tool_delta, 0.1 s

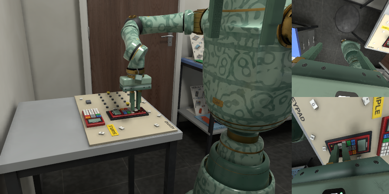R -34 328 833, 0 100 0, -93 0 -37, 11. L 151 22 394, 0 100 0, -38 0 93, 110. Base. Camera 372, 1 33 95, 100 -2 0

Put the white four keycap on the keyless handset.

R500498503500500499497 L500500500 B500500500
